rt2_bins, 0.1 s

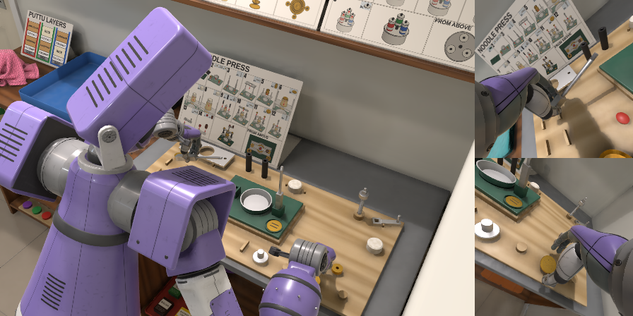R 337 -359 51, -1 0 -100, 100 0 -1, 63, tips 15 8 125, 23 86 125, 6 86 125, -10 40 66. L 516 153 93, 0 7 -100, -100 1 0, 11, tips 16 -32 124, 24 -58 125, 7 -57 126, -10 -41 59. Base. Camera -414 -585 1100, 65 39 -65, 52 -85 1

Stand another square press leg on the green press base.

0 128 128 128 128 128 128 87 128 128 128 128 128 128 128 128 128 128 128 128 126 115 133 99 129 128 255 128 128 128 128 128 128 128 128 128 128 128 128 128 128 128
